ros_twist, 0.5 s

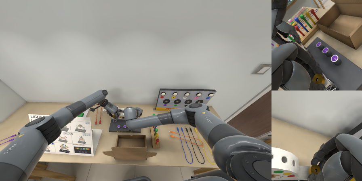R 544 -88 112, 0 0 -100, 76 -65 0, 17, tips 17 30 123, 25 63 124, 6 64 124, -13 40 64. L 580 98 110, -1 0 -100, 39 92 0, 16, tips 16 -30 123, 25 -63 124, 6 -63 124, -13 -40 64. Base. Camera 133 -14 782, 73 -13 -67, -17 -99 0

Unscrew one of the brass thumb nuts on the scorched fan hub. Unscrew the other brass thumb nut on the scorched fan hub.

right_twist: {linear: {x: -0.004, y: 0.002, z: 0.000}, angular: {x: 0.01, y: 0.00, z: 1.20}}
right_gripper: {position: 0.002}
right_thumb: {thumb_x: -0.003, thumb_y: -0.008, thumb_z: 0.005}
right_index: {index_x: 0.000, index_y: 0.004, index_z: 0.001}
right_middle: {middle_x: 0.000, middle_y: 0.002, middle_z: 0.002}
right_ring: {ring_x: 0.000, ring_y: 0.000, ring_z: -0.008}
left_twist: {linear: {x: 0.002, y: -0.001, z: -0.002}, angular: {x: 0.02, y: -0.01, z: 1.21}}
left_gripper: {position: 0.001}
left_thumb: {thumb_x: 0.001, thumb_y: 0.000, thumb_z: 0.000}
left_index: {index_x: 0.000, index_y: 0.002, index_z: 0.000}
left_middle: {middle_x: 0.000, middle_y: 0.004, middle_z: 0.000}
left_ring: {ring_x: 0.000, ring_y: 0.000, ring_z: -0.010}
cmd_vel: {linear: {x: 0.000, y: 0.000}, angular: {z: 0.000}}
